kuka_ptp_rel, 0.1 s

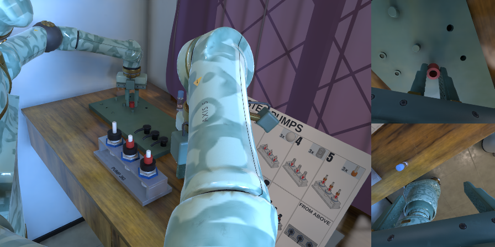R joints 126 53 -82 116 -117 134 -163, 441 -233 283, 0 0 -100, 0 -100 0, 110. L joints 111 68 -112 69 125 -89 93, 538 547 50, 0 0 -100, 92 -39 0, 22. Torso joints 198. Base. Camera 259 -546 614, 37 78 -50, 92 -39 8

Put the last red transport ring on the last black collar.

R: PTP_REL {A1 0.01, A2 0.05, A3 0.03, A4 0.06, A5 0.02, A6 0.01, A7 0.01}
L: PTP_REL {A1 2.26, A2 1.60, A3 0.33, A4 4.42, A5 -0.19, A6 -2.46, A7 2.46}
L: GRIP(0.0)
